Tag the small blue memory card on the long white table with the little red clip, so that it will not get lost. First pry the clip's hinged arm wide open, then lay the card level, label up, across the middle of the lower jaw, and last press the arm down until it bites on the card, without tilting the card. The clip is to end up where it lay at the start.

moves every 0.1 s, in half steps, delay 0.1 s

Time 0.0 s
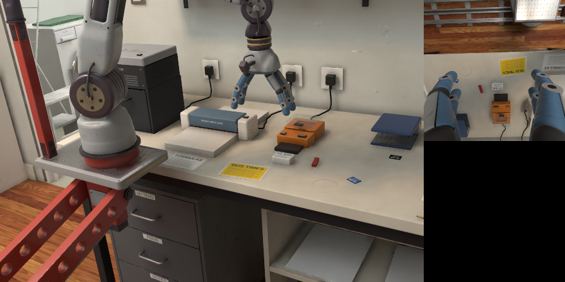C523 R522601535500600500416499555126t518426647i518574647m482574647r482426647e446485548

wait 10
B500498502
B500492509
B500483518
B500474527
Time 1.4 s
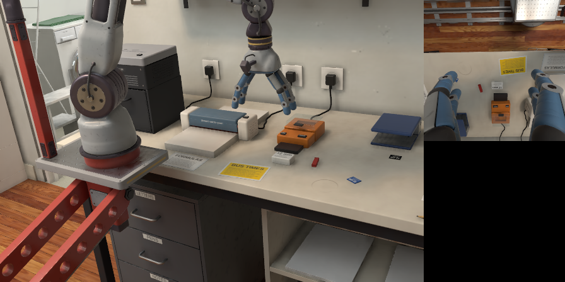C523 R524601537500600500415500552126t518426647i518574647m482574647r482426647e447485548

B499466535
B498458542
B497451549
B494445555
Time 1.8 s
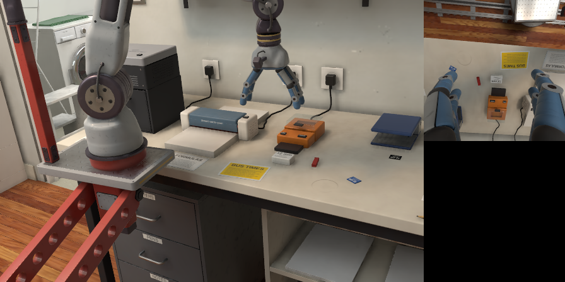C523 R531601544500600500410500543126t518426647i518574647m482574647r482426647e451485547

B491440560
B488436564
B484434567
B481433569
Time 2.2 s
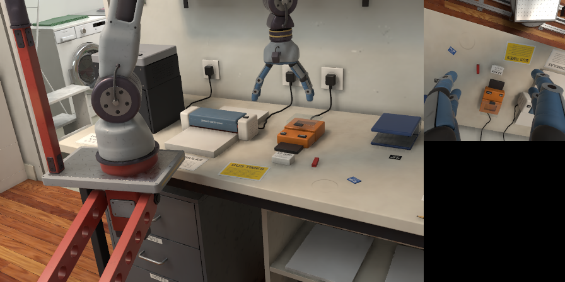C523 R540601556500600500403500524126t518426647i518574647m482574647r482426647e463485542

B477433569
B473436568
B472440566
B471444562
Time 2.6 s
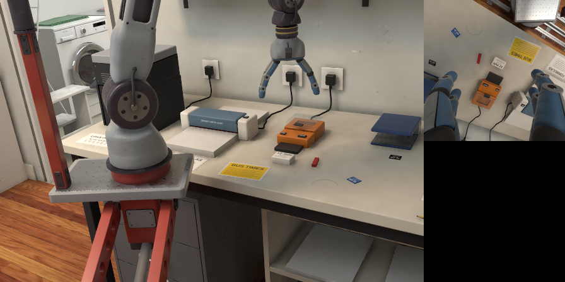C523 R544601563500600500400500503126t518426647i518574647m482574647r482426647e471485535

B470450558
B471456553
B473463547
B476470540
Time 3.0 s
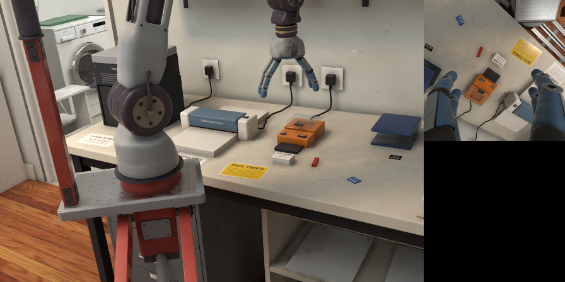C523 R543601566500600500401499487126t518426647i518574647m482574647r482426647e476485526

B480477532
B485483523
B491489514
B496496506
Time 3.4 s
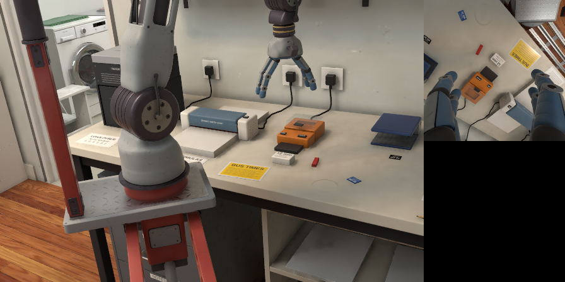C523 R542601566499600500402499480126t518426647i518574647m482574647r482426647e478485522

hold
hold
hold
hold
R516514493500514500500t500503500i500497500m500497500r500503500
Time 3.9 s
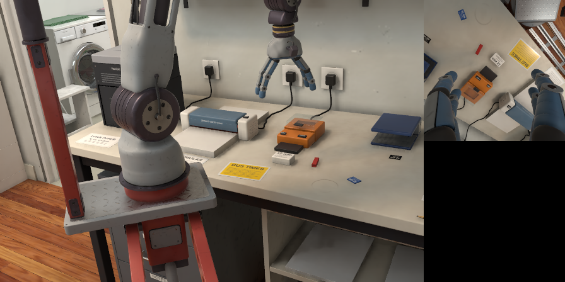C523 R542601566499600500402499480126t518426647i518574647m482574647r482426647e478485522

R532530484500532500500t500507500i500493500m500493500r500507500
R551546477500546500500t500510500i500491500m500491500r500509500
R558554473501554499500t500510500i500490500m500490500r500510500
R556552474501552499500t500509500i500490500m500490500r500510500
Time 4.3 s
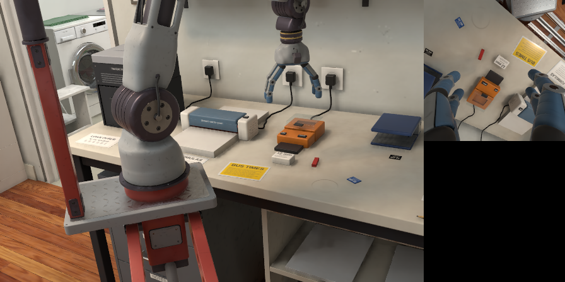C523 R550609563499600500400499505114t518435647i518565647m482565647r482435647e488489524

R547542479499544499500t500506500i500490500m500490500r500510500
R535532484499534499500t500505500i500489500m500489500r500511500
R524522490500522500500t500505500i500489500m500489500r500511500
R513510496500512500500t500507499i500489498m500489498r500511498
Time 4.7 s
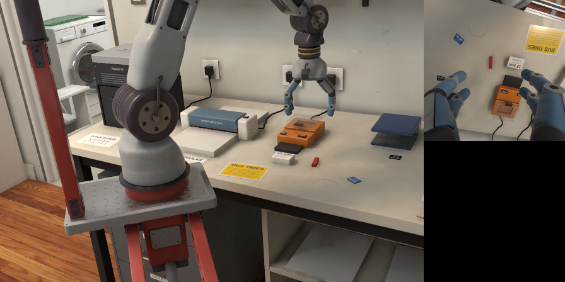C523 R559617558500600500406500535092t518444647i518552647m482552647r482448647e496492526

R504504499t500507500i500489494m500489494r500511494
Rt500508500i500489490m500489490r500511490
Rt500508497i500490487m500490487r500510487
Rt500509493i500491489m500491489r500509489
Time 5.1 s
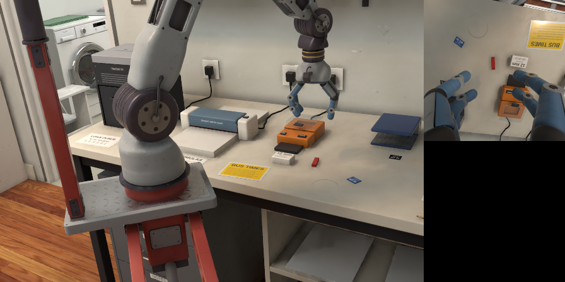C523 R560618558500600500408500538067t518454647i518537639m482537639r482463639e497493526

Rt500509490i500497494m500497494r500503494
R500498500t500509488i500497498m500497498r500503498
Rt500509491e491508497
Rt500507499i500494498m500494498r500506498e484514496
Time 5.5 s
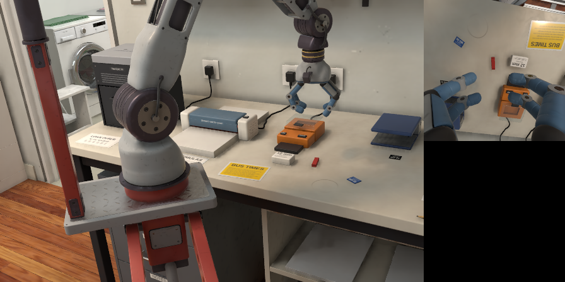C523 R560618558500600500407500538050t518465636i518531631m482531631r482469631e497493526

Rt500507503i500484494m500484494r500516494e482520496
Rt500496501i500501500m500501500r500499500e479522496
Rt500498496i500505502m500505502r500495502e477526494
Rt500504496i500504503m500504503r500496503e477528494
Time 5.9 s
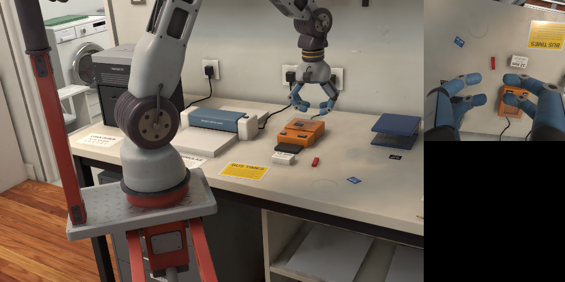C523 R560618558500600500407500538037t518470634i518523629m482523629r482477629e492498525

Rt500503498i500502501m500502501r500498501e477528494
Rt500500499i500502500m500502500r500498500e482526496
R500500500e484524496
Re487520496
